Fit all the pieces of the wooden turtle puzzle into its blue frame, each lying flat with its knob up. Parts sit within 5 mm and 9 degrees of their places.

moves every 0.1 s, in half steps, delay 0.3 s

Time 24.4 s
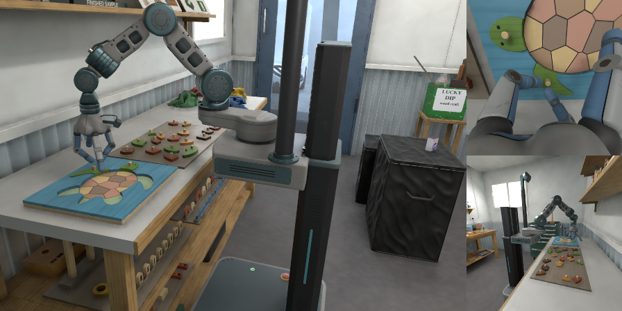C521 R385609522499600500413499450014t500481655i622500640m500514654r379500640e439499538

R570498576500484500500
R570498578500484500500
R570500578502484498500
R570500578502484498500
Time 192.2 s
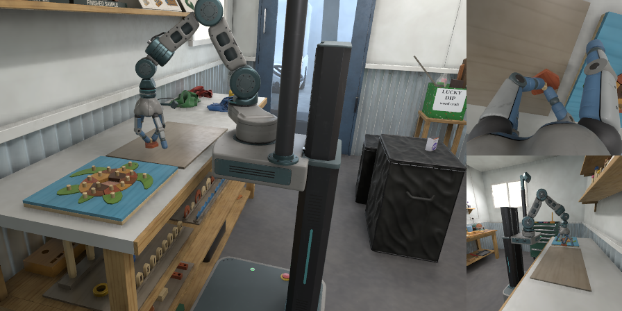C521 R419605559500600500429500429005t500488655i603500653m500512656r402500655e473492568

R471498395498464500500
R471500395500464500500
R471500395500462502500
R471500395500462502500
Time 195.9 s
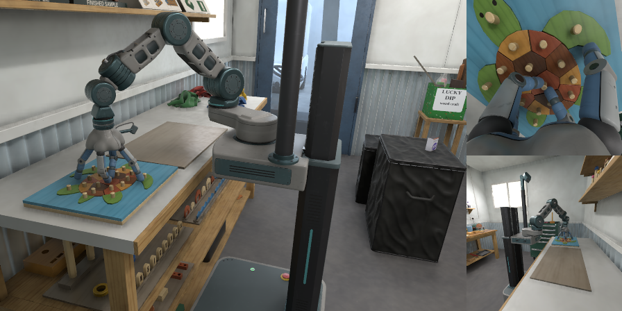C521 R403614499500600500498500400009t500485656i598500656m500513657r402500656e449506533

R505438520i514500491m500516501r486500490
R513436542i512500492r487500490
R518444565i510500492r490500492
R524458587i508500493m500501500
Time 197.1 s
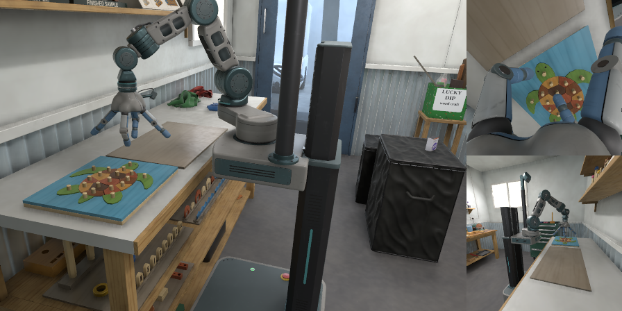C521 R413594535500600499498499400060t500460657i624500638m500540657r376500638e470491559

R524500587
R520500571
R515500552
R509500534
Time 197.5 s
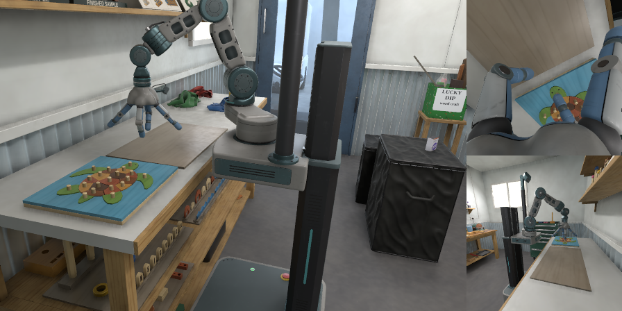C521 R419594558500600499498499400060t500460657i624500638m500540657r376500638e479489568

R505500520
R502500510
hold
hold
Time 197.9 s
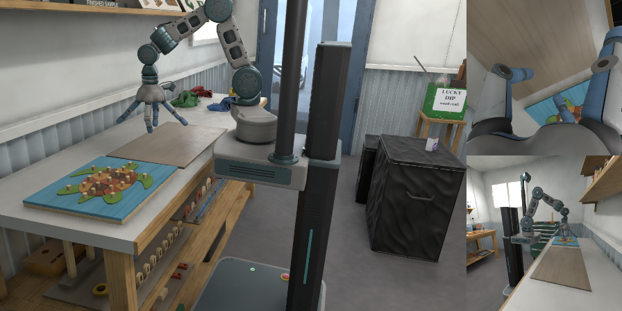C521 R423593570500600499498499400060t500460657i624500638m500540657r376500638e483489573

hold
hold
hold
hold
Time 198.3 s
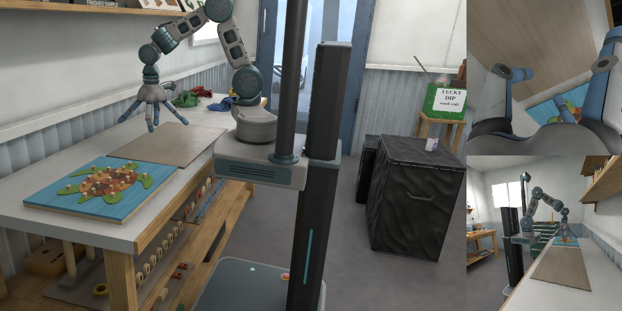C521 R423594571500600500498500400060t500460657i624500638m500540657r376500638e483489573

hold
hold
hold
hold
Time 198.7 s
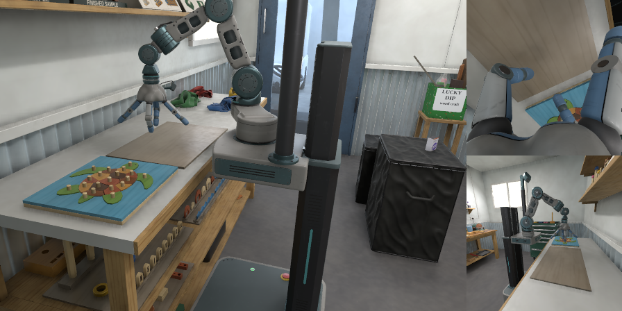C521 R423594571500600500498500400060t500460657i624500638m500540657r376500638e483489573

hold
hold
hold
hold
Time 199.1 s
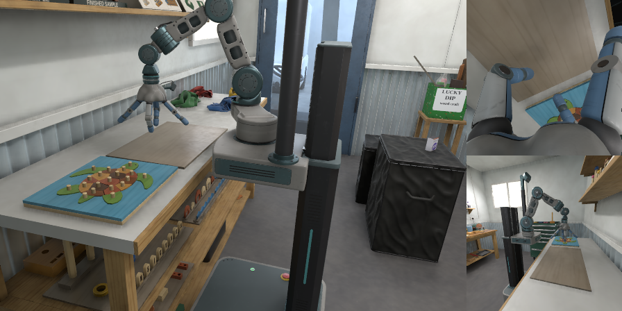C521 R423594571500600500498500400060t500460657i624500638m500540657r376500638e483489573

done
